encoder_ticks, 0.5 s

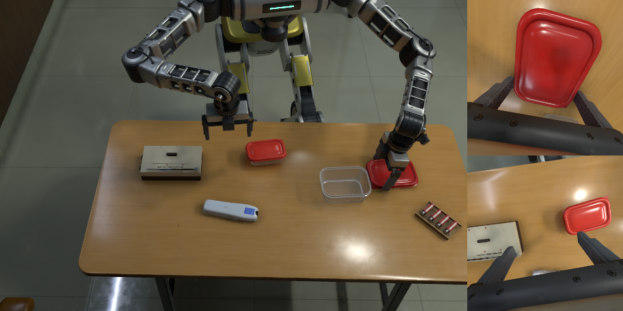R joints 78 49 -73 104 91 -103 59, 414 -214 664, -13 2 -99, 8 100 1, 110. L joints 64 37 -68 70 77 -85 -67, 532 234 536, -2 -14 -99, 99 -11 -1, 107. Torso joints 106. Base. Camera 1387 -342 1755, -63 9 -77, 16 99 -1
2939,2608,1220,3234,3089,874,2721,110,2782,2471,1270,2842,2926,1076,1281,107,106,0,0,2048

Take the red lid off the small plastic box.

2942,2688,1240,3346,3051,894,2589,110,2780,2474,1268,2851,2919,1081,1288,110,106,0,0,2048
